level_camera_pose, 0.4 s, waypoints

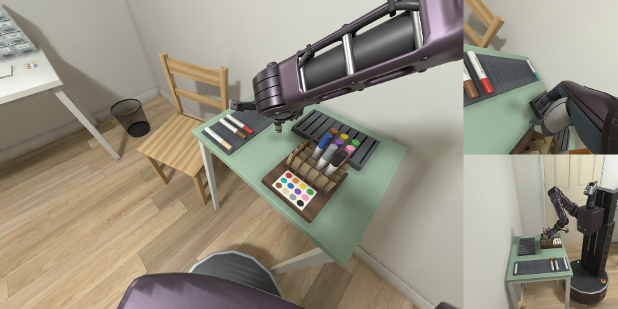R 132 298 333, 20 98 8, 42 -17 89, 11, tips 13 22 104, 13 56 106, 5 36 62, -8 33 55, -18 33 50. Base. Camera 410, 0 79 61, 100 0 0
R533575333520598508542483589011t500500500i500500500m500500500r500500500l500500500 B500500500

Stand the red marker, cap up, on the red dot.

R522583344478593529564491576010i501501500l500500499
